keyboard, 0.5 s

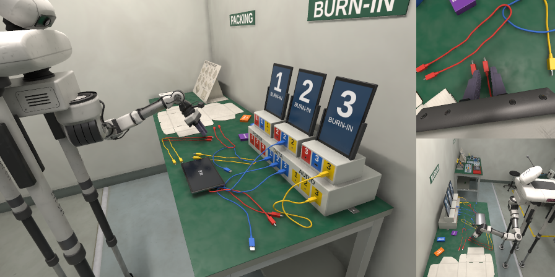R -68 496 1066, 49 87 -10, -18 -1 -98, 21. Base. Camera 546, -4 45 89, 100 10 0

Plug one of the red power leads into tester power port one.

> d12 f29 s2 e3
